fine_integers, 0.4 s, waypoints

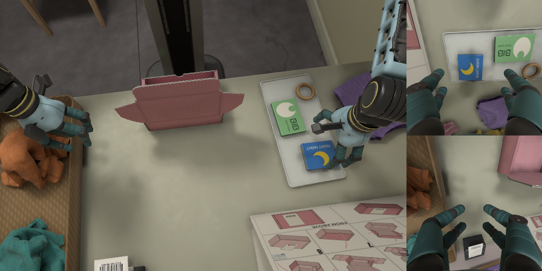R 483 -241 947, 17 26 -95, -4 97 25, 31, tips 18 -23 131, 19 24 131, -19 23 131, -19 -23 132. L 549 349 895, -1 0 -100, -100 0 1, 102, tips 19 59 131, 19 -60 131, -19 -59 131, -19 59 131. Base. Camera 709 31 1507, -33 2 -94, 12 99 -2
48310,-24148,94678,-275,29459,3840,3088,1847,-2337,13098,1857,2371,13128,-1857,2347,13118,-1857,-2314,13165,54931,34937,89466,22194,-22179,-85,10233,1883,5895,13106,1857,-5958,13084,-1857,-5947,13087,-1857,5923,13098,0,0,0

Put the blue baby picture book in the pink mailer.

48075,-24188,94802,-273,29427,3845,3077,1847,-2330,13174,1857,2336,13121,-1857,2384,13128,-1857,-2323,13159,54696,34913,89621,22204,-22185,-82,10208,1878,5884,13135,1857,-5921,13094,-1857,-5910,13097,-1857,5907,13124,1537,308,-1
